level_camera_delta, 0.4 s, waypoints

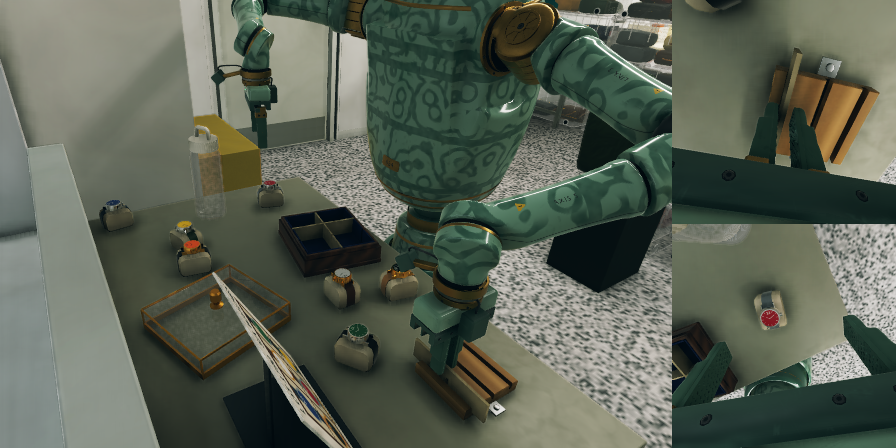R -173 363 1072, 0 100 1, -27 -1 96, 110. L 171 491 482, 0 100 0, 85 0 53, 13. Base. Camera 539, 2 49 87, 100 -3 0

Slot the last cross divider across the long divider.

R500500500 L499510499500500500500 B500500500
